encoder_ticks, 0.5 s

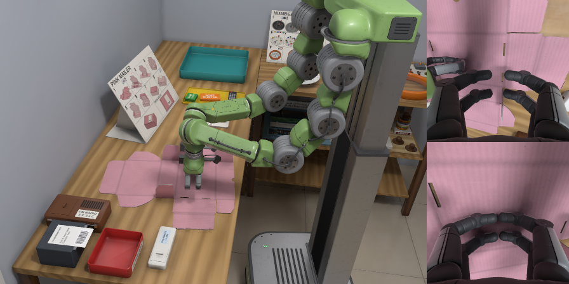R joints -20 1 33 58 154 105 78, 490 -10 -2, 3 15 -99, 2 99 15, 0, tips 19 -8 126, 18 8 129, -18 9 130, -18 -8 127. L joints -2 3 20 88 139 139 42, 484 130 78, 1 -20 -98, 2 98 -20, 18, tips 19 17 131, 18 -17 131, -18 -16 131, -18 17 131. Torso joints 756. Base. Camera 454 1321 1070, -2 -82 -57, -100 1 3
1816,2059,2419,2705,3803,3244,2939,0,19,-8,126,18,8,129,-18,9,130,-18,-8,127,2020,2079,2271,3045,3626,3633,2526,18,19,17,131,18,-17,131,-18,-16,131,-18,17,131,756,0,0,2048

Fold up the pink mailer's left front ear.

1823,2070,2391,2689,3840,3206,2941,5,19,-10,130,18,10,130,-18,11,131,-18,-10,130,2146,1866,2306,3202,3609,3656,2381,18,19,17,131,18,-17,131,-18,-17,131,-18,17,131,755,0,0,2048
